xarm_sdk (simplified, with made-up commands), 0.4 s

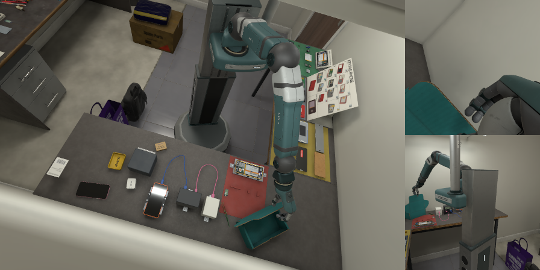R 812 71 279, 20 -11 -97, 95 24 17, 29, tips 15 25 125, 21 69 125, 4 69 125. Base. Camera 825 -364 1102, -41 18 -89, 14 98 14
arm.set_servo_cartesian([811.9, 71.5, 278.8, 170.0, 8.7, 102.8])
arm.set_gripper_position(253)
arm.move_thumb(15.5, 25.4, 124.5)
arm.move_index(21.0, 68.6, 125.4)
arm.move_middle(4.2, 69.3, 125.3)
base.move(0.0, 0.0, 0.0)

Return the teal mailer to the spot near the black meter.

arm.set_servo_cartesian([812.0, 72.3, 259.6, 169.9, 8.8, 102.7])
arm.set_gripper_position(242)
arm.move_thumb(15.5, 26.4, 124.5)
arm.move_index(21.0, 68.3, 125.6)
arm.move_middle(4.2, 68.6, 125.4)
